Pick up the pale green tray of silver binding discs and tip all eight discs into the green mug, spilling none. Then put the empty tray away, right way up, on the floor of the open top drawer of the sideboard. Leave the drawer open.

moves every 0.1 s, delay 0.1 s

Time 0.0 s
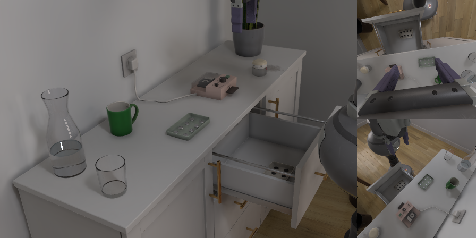C528 R543595569500600500449500414094e594496514

hold
R498503499500501500500
R494507498501503500493
R487515496502508501500
R479524495504513501488
R474531493505517501500
R471533492506519501488
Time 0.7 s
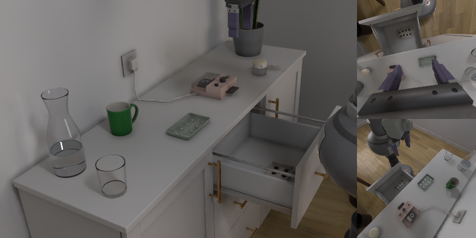C528 R538601567499600503440502420077e588498516

R471533491506520502500
R473531492506520502488
R474530492506520502500
R475529493506520502489
R476529493506520502500
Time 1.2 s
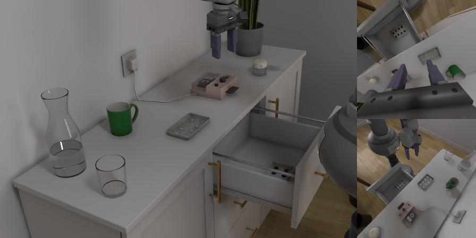C528 R526614564500599511420506440053e577503516

R477528493506520502489
R478528494506520501500
R479527494506520501492
R480527494506520501500
R481527494506520502493
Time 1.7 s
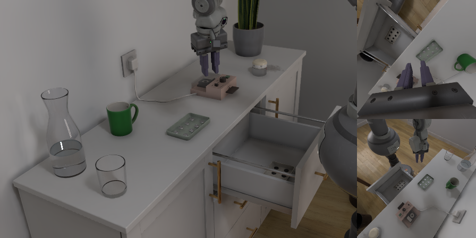C528 R516628561503598520405509469023e562511512

R481527494506520502500
R482528495506520502500
R483528496507520501500
R485528496507520501500
R486528496506520502500
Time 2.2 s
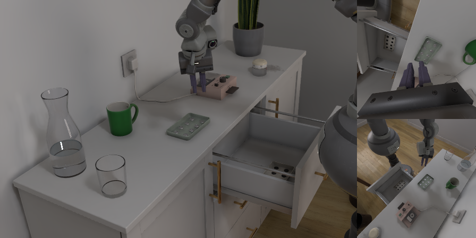C528 R507640559508596527400508502016e547524505

R487529497506520502497
R488531498506520502500
R489532498506520502500
R492533499506519502500
R495533501506518502500
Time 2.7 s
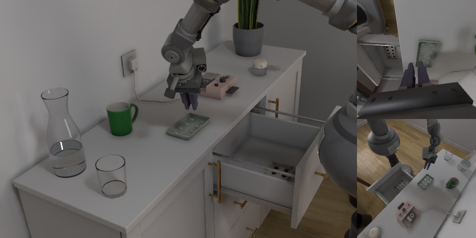C528 R501656558517593533407504537013e534543497

R498529502505516501500
R500523502503512501500
R501514502
hold
R501501500500501500500
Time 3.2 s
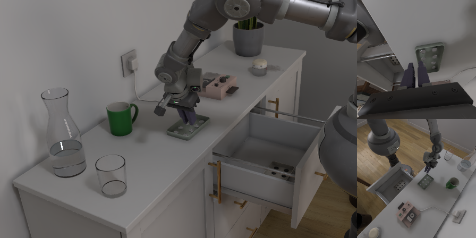C528 R500666559522591534416500554013e530553496

R500499500
hold
hold
R501503501
R501509502
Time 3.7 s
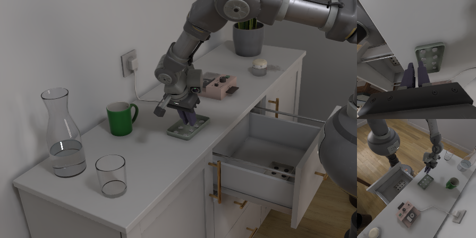C528 R500667559522591534416500555013e530554496

R502519504
R502527506
R503529506
R502523505
R502514503
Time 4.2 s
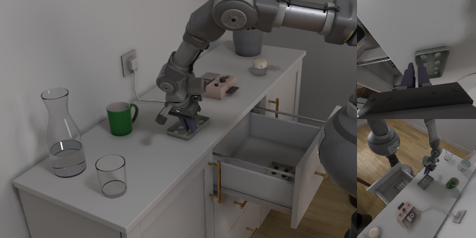C528 R501676561523591534416500555013e528562499

hold
hold
R500500500500500500487
hold
hold
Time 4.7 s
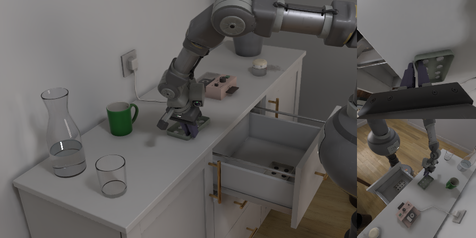C528 R501679561522591534416500555013e528564499

hold
hold
hold
R501494500
R500488500
R498476499
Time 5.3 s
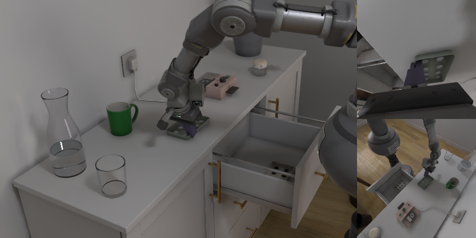C528 R501679561522591534416500555002e528564499

R495465498500498500500
R490455497500494500500
R484450496501489500500
R478455495501484500500
R475464494500481500500
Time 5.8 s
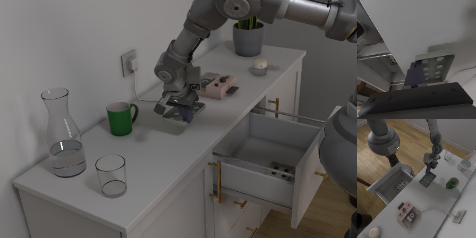C528 R498663561520592535413500549002e531552497

R473473494500480500500
R472479494500480500500
R472484493500480500500
R471488493500479500500
R470491493500479501500
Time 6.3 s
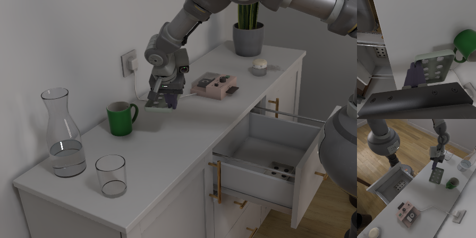C528 R484650557507591540402500517002e534544495

R470493492501479501500
R469495491501480501500
R468497491500480500500
R465499490499480501500
R463501490498480502500
